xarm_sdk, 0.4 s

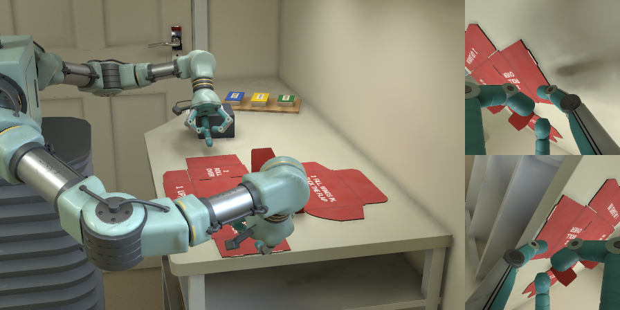R 527 -294 38, 0 62 -79, 1 79 62, 10, tips 0 0 147, 17 10 108, -16 9 108. L 529 288 38, 0 -62 -79, 0 79 -62, 10, tips 0 0 147, 17 -9 108, -17 -10 108. Base. Camera 257 -1328 641, 19 91 -37, 98 -21 0
right.set_servo_cartesian([527.2, -293.8, 38.1, 142.0, -0.2, 179.8])
right.set_gripper_position(59)
right.move_thumb(0.0, -0.5, 147.2)
right.move_index(16.9, 9.8, 108.0)
right.move_middle(-16.3, 9.4, 108.3)
left.set_servo_cartesian([529.5, 287.6, 38.5, -141.9, -0.1, 179.8])
left.set_gripper_position(59)
left.move_thumb(0.0, -0.2, 147.0)
left.move_index(16.9, -9.3, 108.2)
left.move_middle(-16.7, -9.5, 107.9)
base.move(0.0, 0.0, 0.0)

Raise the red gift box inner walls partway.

right.set_servo_cartesian([529.5, -281.3, 10.6, 142.0, -0.2, 179.8])
right.set_gripper_position(61)
right.move_thumb(0.0, -0.3, 147.1)
right.move_index(17.0, 9.9, 107.9)
right.move_middle(-16.8, 9.8, 108.6)
left.set_servo_cartesian([531.1, 277.7, 10.9, -141.9, -0.2, 179.8])
left.set_gripper_position(62)
left.move_thumb(0.0, 0.4, 147.1)
left.move_index(17.0, -9.3, 108.1)
left.move_middle(-16.8, -9.6, 107.9)
